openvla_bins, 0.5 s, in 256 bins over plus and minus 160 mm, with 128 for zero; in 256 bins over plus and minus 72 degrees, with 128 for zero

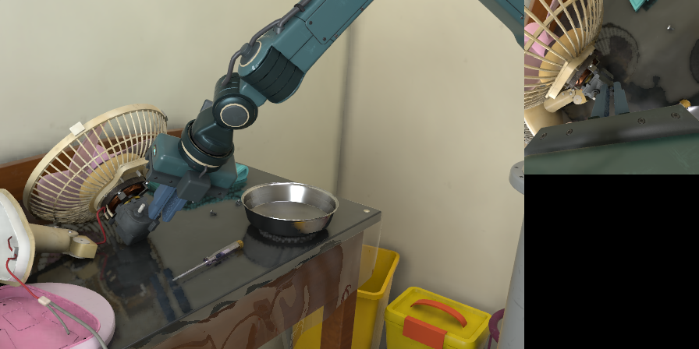R -140 50 908, -50 63 60, 85 23 47, 10. Camera 426, 4 -94 -35

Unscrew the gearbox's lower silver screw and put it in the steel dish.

128 128 128 83 186 182 23
